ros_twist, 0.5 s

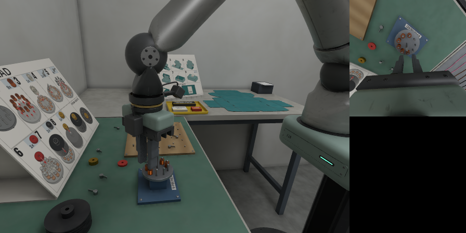R 588 101 888, 0 0 -100, -66 75 0, 22. Base. Camera 588 476 1133, -14 -93 -35, -99 14 4

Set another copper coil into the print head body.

twist: {linear: {x: -0.016, y: -0.180, z: 0.097}, angular: {x: -0.02, y: 0.00, z: 0.32}}
gripper: {position: 0.022}
cmd_vel: {linear: {x: 0.000, y: 0.000}, angular: {z: 0.000}}
